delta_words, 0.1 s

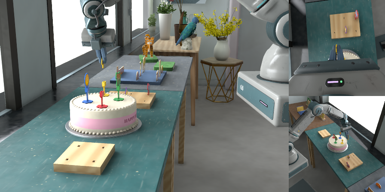R -148 227 1355, 8 87 49, 99 1 -17, 2. Camera 429, 0 26 97, 100 0 0

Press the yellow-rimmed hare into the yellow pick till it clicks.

R left 20 up 19 near 41 tipaway 0 close 2
